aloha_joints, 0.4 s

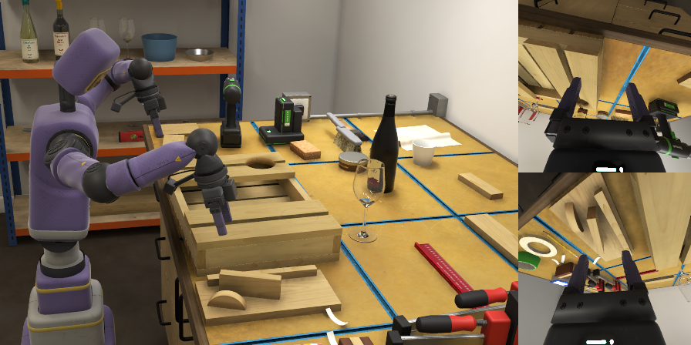R joints 127 76 -96 70 85 -100 14, 363 -456 172, 25 -10 -96, 37 93 0, 50. L joints 122 64 -81 132 -70 94 -108, 287 148 172, 24 -14 -96, 0 99 -14, 68. Torso joints 330. Camera 114 -1642 803, 24 89 -39, 97 -24 4
[2.128, 1.122, -1.406, 2.298, -1.217, 1.639, -1.891, 1.00, 2.221, 1.324, -1.682, 1.220, 1.477, -1.743, 0.237, 0.73, 0.330]

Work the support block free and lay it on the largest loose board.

done
